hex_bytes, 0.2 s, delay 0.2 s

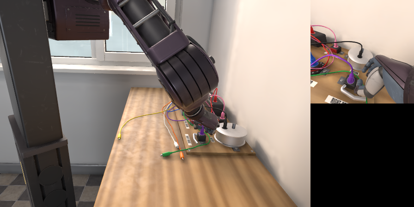R 194 351 661, 3 90 44, 100 0 -7, 11, tips 14 22 90, 15 56 91, 5 37 62, -8 34 55, -18 33 50. Base. Camera 420, 1 36 93, 100 -3 0

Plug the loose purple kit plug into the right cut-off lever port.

800800800800800800DA9800800800800800800800800800800800800800800800800800800
